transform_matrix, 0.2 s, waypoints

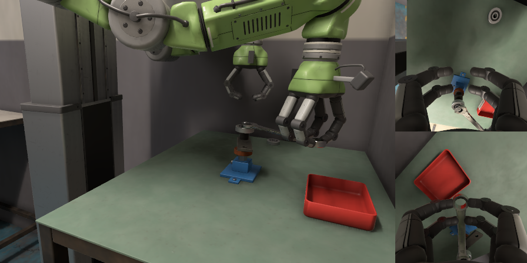R 460 -134 121, -1 0 -100, -73 -69 0, 19, tips 18 -17 130, 18 17 130, -18 13 130, -18 -13 130. L 329 131 161, 0 0 -100, 99 10 0, 28, tips 18 22 130, 18 -21 130, -18 -21 130, -18 21 130. Base. Camera 372 -646 260, -22 94 -25, 97 24 3
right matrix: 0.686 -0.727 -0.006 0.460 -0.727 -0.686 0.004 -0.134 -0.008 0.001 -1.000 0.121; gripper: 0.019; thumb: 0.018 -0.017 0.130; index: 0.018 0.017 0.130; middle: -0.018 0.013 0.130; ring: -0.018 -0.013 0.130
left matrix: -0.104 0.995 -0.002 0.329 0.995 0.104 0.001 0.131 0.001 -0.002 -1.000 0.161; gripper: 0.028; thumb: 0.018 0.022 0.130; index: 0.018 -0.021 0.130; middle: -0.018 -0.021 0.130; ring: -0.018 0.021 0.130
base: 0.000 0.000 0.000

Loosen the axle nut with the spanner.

right matrix: 0.684 -0.730 0.001 0.473 -0.730 -0.684 0.003 -0.142 -0.001 -0.003 -1.000 0.130; gripper: 0.004; thumb: 0.018 0.000 0.117; index: 0.018 -0.012 0.107; middle: -0.018 -0.012 0.113; ring: -0.018 0.012 0.113
left matrix: -0.104 0.995 -0.002 0.329 0.995 0.104 0.000 0.130 0.001 -0.002 -1.000 0.161; index: 0.018 -0.022 0.130; middle: -0.018 -0.022 0.130; ring: -0.018 0.022 0.130
